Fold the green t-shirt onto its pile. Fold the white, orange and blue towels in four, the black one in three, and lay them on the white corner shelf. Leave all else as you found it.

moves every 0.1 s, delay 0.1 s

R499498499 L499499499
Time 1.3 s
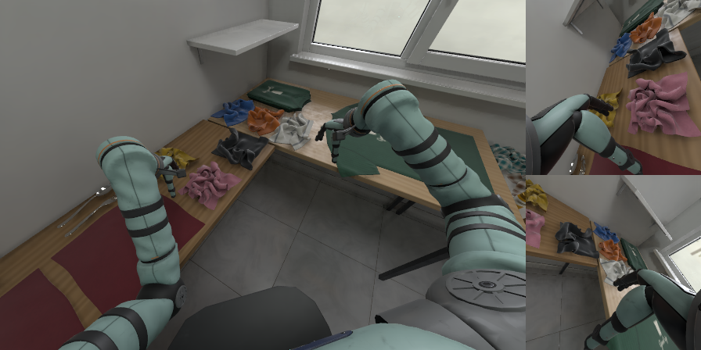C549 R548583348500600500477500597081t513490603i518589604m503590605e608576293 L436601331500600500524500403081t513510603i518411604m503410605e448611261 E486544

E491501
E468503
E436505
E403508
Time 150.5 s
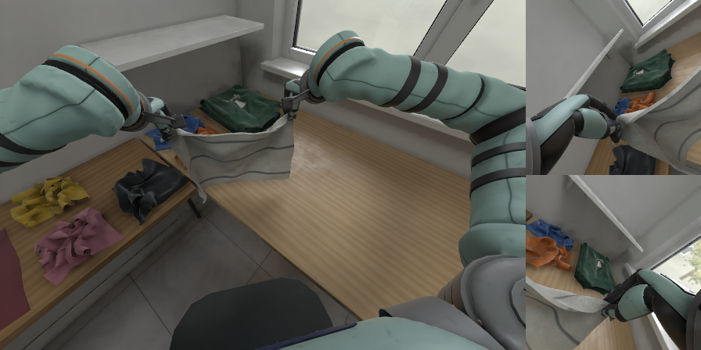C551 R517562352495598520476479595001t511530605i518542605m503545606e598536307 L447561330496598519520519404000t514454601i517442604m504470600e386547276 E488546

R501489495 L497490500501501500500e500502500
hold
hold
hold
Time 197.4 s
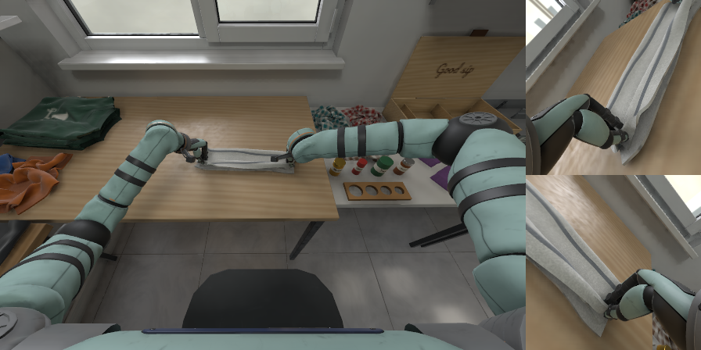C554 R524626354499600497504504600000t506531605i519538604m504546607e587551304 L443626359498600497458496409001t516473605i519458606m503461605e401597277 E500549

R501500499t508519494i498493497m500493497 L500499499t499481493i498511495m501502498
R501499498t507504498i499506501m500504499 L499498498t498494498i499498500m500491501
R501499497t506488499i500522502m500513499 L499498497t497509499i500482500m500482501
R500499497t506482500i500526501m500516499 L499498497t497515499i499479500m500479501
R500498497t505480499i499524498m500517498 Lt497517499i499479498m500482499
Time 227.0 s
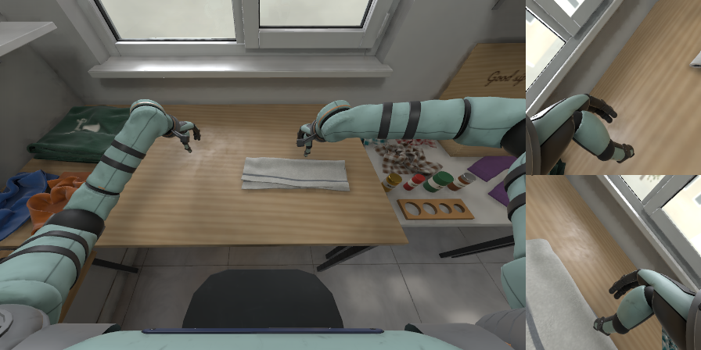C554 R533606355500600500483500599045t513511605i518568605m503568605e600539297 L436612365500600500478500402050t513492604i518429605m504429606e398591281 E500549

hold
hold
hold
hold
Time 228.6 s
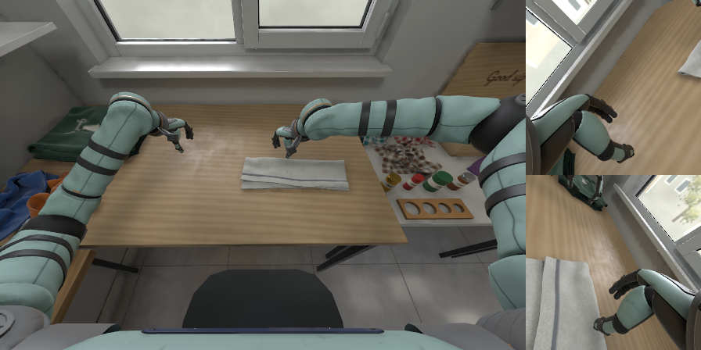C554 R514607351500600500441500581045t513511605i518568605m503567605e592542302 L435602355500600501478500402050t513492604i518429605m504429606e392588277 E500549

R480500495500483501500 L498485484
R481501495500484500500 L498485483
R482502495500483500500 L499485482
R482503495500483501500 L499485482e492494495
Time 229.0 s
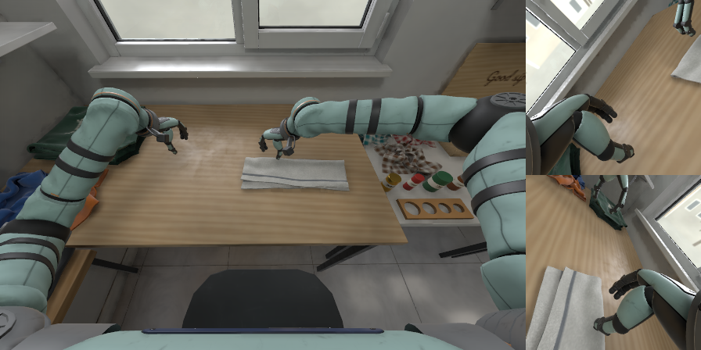C554 R505608350500600500422500563045t513511605i518568605m503567605e587543304 L434595349500600501478500402050t513492604i518429605m504429606e387585274 E500549

R482505495500483501500 L499486481e492494495
R483508494501483500500 L499485480e490491494
R484509494501483500500 L498485479e489489493
R484510495500483500500 L498485479
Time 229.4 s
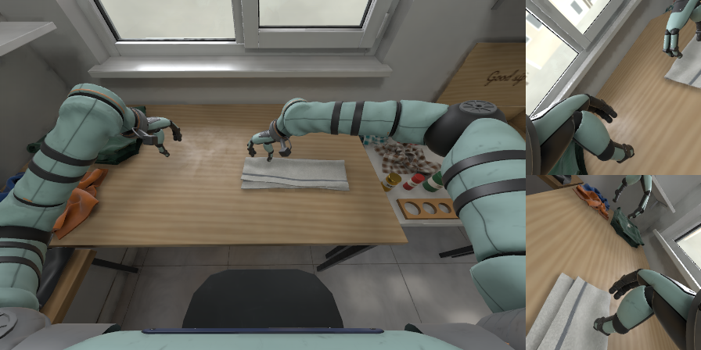C554 R497611348500600500408500540045t513511605i518568605m503567605e581548306 L433589340500600501478501402050t513492604i518429605m504429606e383582271 E500549

R485511495500484500500 L499486479
R487510496501485500500 L499487480
R489509496501487501500 L499488482
R492507496500490501500 L499490485
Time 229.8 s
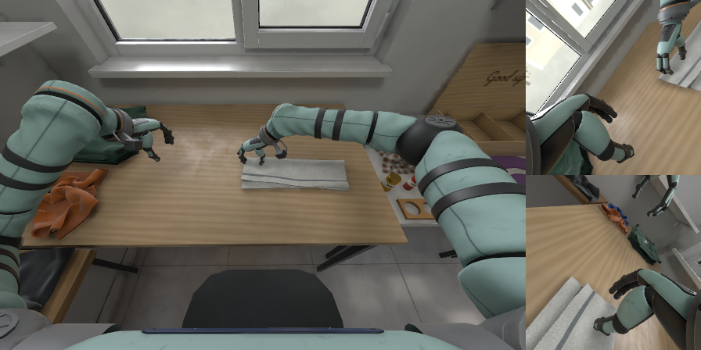C554 R490616347500600500401500515045t513511605i518568605m503567605e574556308 L432584332500600501478501402050t513492604i518429605m504429606e377576267 E500549

R495504497500493500500 L500492489
R498502498
R500500499500499500500 L501498498
hold
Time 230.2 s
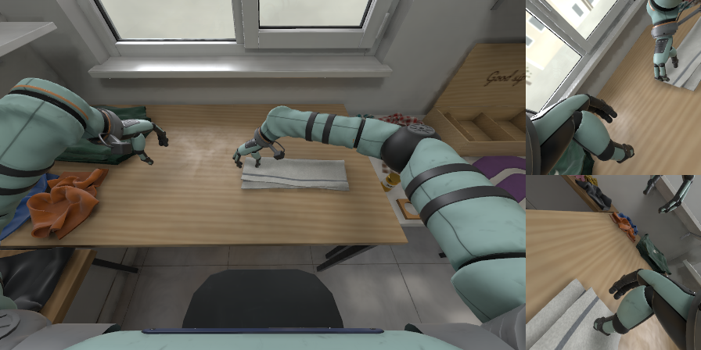C554 R487619346500600499400500504045t513511605i518568605m503567605e570560308 L432581327500600500478500402050t513492604i518429605m504429606e375572265 E500549

hold
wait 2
R501498499
R501498500
hold
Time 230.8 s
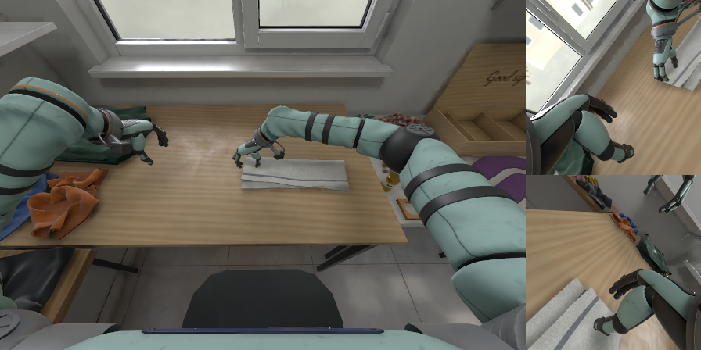C554 R487619346500600499400500504045t513511605i518568605m503567605e570560308 L432581327500600500478500402050t513492604i518429605m504429606e375572265 E500549

hold
hold
R501501499
R502504499
R502506498
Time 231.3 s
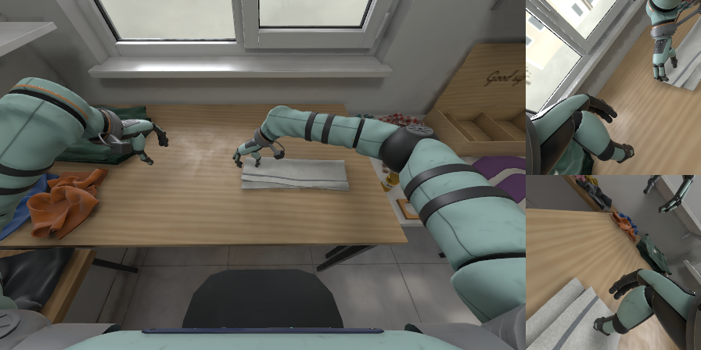C554 R487619346500600499400500504045t513511605i518568605m503567605e569561308 L432581327500600500478500402050t513492604i518429605m504429606e375572265 E500549

R501508498
R501509499
R501509499e497504499
R501509499
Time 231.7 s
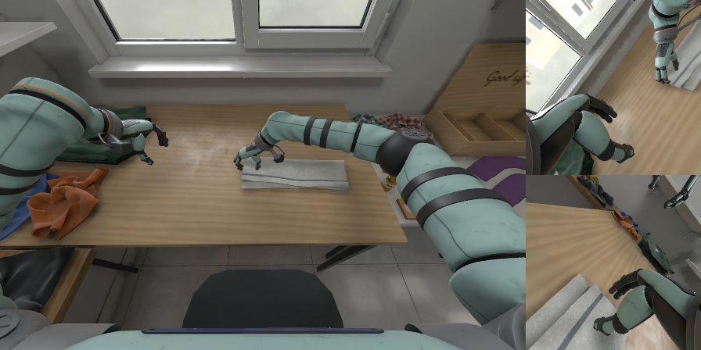C554 R487623346500600499400500504045t513511605i518568605m503567605e569563307 L432581327500600500478500402050t513492604i518429605m504429606e375572265 E500549

R501508499
R501507499
R501505499
hold
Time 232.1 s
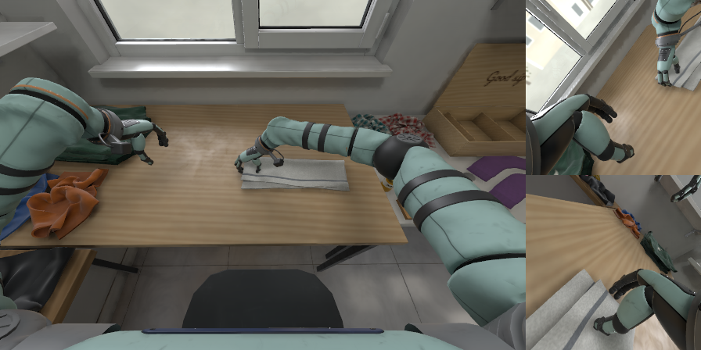C554 R487628346500600499400500504044t513511605i518568605m503567605e568565307 L432581327500600500478500402050t513492604i518429605m504429606e375572265 E500549

hold
hold
R502501499t500503500i500497500m500497500
Rt500505500i500495500m500495500
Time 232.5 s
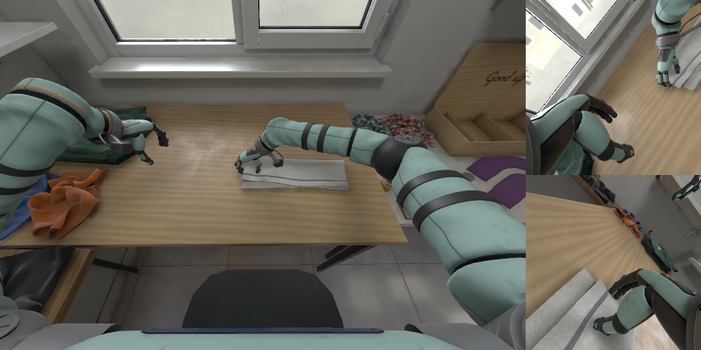C554 R487628346500600500400500504044t513511605i518568605m503567605e568565307 L432581327500600500478500402050t513492604i518429605m504429606e375572265 E500549

R503501499i500495500m500495500
Rt500505500i500495500m500495500
R502501498i500495500m500494500
R502501498t500504500i500495500m500494500
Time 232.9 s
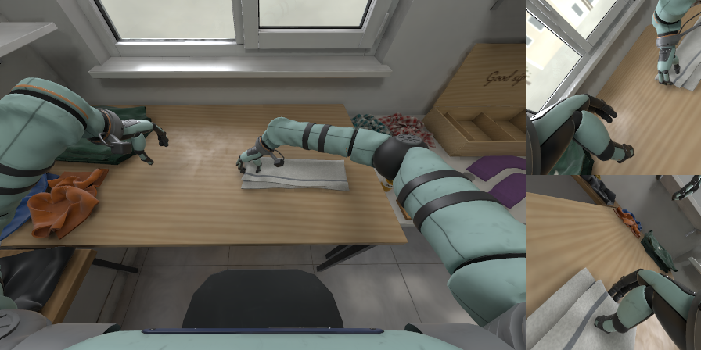C554 R488628346500600500400500504035t513514605i518562605m503561606e568565307 L432581327500600500478500402050t513492604i518429605m504429606e375572265 E500549

R503501499t500505500i500495500m500494500
Rt500505500i500495500m500494500
R502501499t500506500i500495500m500494500
R503501499i500495500m500494500
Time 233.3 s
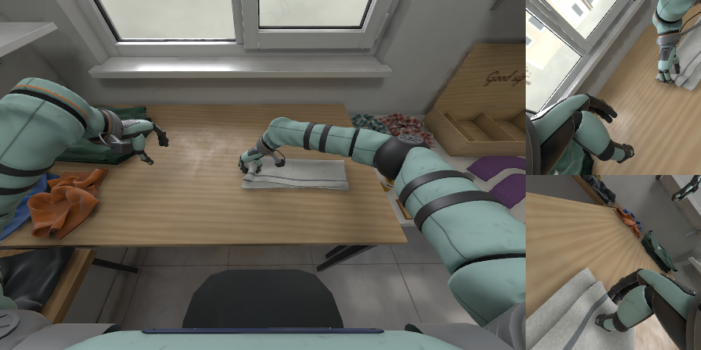C554 R488628346500600500400500504026t513516605i518556605m503554606e569565307 L432581327500600500478500402050t513492604i518429605m504429606e375572265 E500549

Rt500507500i500495500m500494500
R502502499t500507500i500494500m500494500
R502502499t500503500i500494500m500494500
R503501499i500494500m500493499
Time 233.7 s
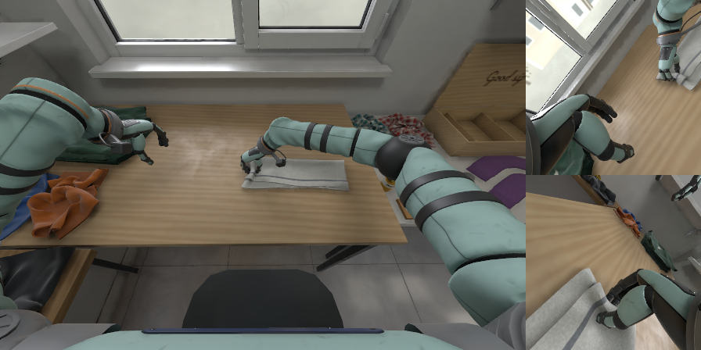C554 R489628346500600500400500504016t513519605i518549606m503547606e569565307 L432581327500600500478500402050t513492604i518429605m504429606e375572265 E500549

Rt500502499i500494500m500493499
R503502499i500493499m500493499
Ri500492498
R503501499t500508499i499495498m501496497
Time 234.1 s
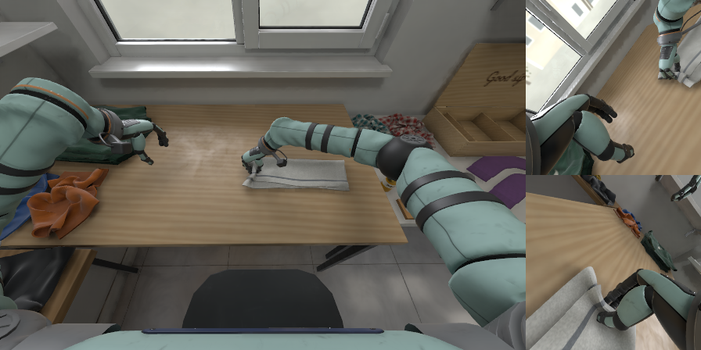C554 R490628346500600499400500504011t513520605i518544606m503543607e570565307 L432581327500600500478500402050t513492604i518429605m504429606e375572265 E500549

Rt500516497i499492497m501494496
Rt501523494i498488495m501491495
R502501498t501523493i499488494
Rt501523493i497487494m501490495
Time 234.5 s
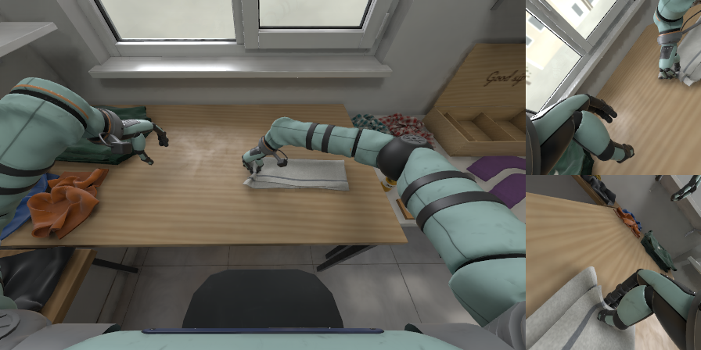C554 R490628346500600499400500504006t514522605i519540605m504542607e570565307 L432581327500600500478500402050t513492604i518429605m504429606e375572265 E500549

Rm501489495
R501501499
Rt501522493
hold
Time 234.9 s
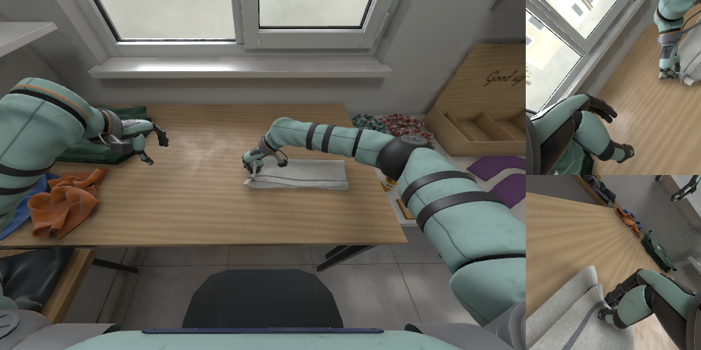C554 R490628346500600499400500504005t514523605i519541605m506541607e570565307 L432581327500600500478500402050t513492604i518429605m504429606e375572265 E500549

hold
R503496499
R506491498i496486493
R509485498
R511479499
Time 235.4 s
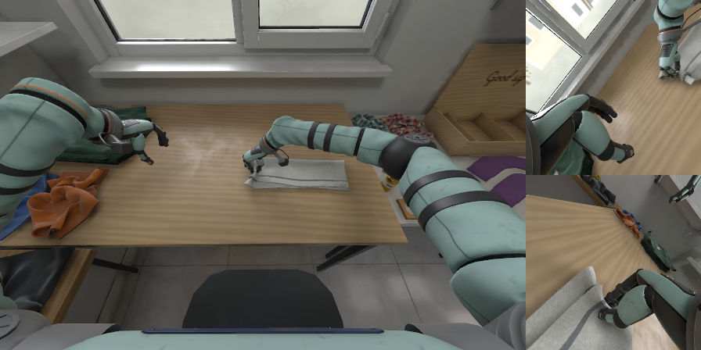C554 R491626346500600499400500504004t514524605i519541605m506541607e572564306 L432581327500600500478500402050t513492604i518429605m504429606e375572265 E500549

R514475498
R517474498500501500500 L501498498
R519474498 Le502504502
R520475498e517483497
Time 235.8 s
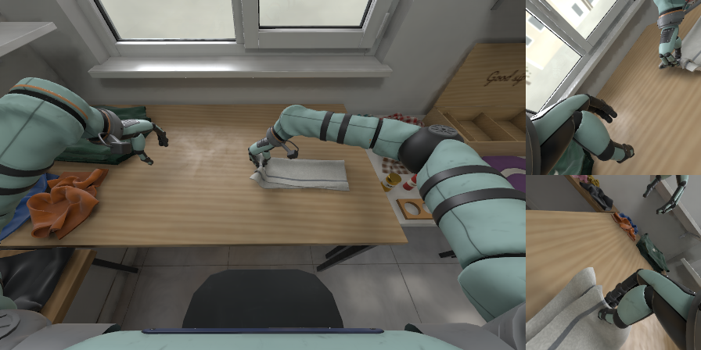C554 R497616346500600500400500505004t514524605i519541605m506541607e579559306 L432581327500600500478500402050t513492604i518429605m504429606e375572265 E500549

R522476499 L501499499500499500500
R523477498
R524479498
R526482498
